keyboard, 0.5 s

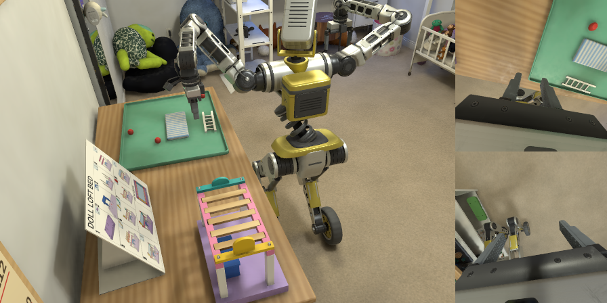R 501 693 1768, 0 100 0, 97 0 23, 110. L -175 677 1166, 0 100 -1, -25 1 97, 40. Base. Camera 913, -5 60 80, 100 8 0

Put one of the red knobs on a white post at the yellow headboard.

L> a88 f44 w60 q9
